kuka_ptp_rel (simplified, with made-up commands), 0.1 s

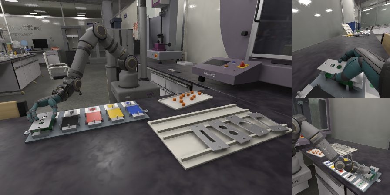R joints 73 40 19 107 -25 -32 65, 444 -434 848, 83 0 -55, 8 -99 13, 44, tips 12 10 104, 17 59 104, 3 74 106. Torso joints 460. Base. Camera 1055 -261 1112, -87 34 -35, 37 93 -1

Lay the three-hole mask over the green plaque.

PTP_REL {A1 -0.03, A2 0.28, A3 -0.06, A4 -0.11, A5 0.01, A6 -0.15, A7 -0.09}
GRIP(29.3)
SET_thumb({thumb_x 0.0, thumb_y 0.9, thumb_z 0.0})
SET_middle({middle_x 0.1, middle_y -1.8, middle_z -0.9})
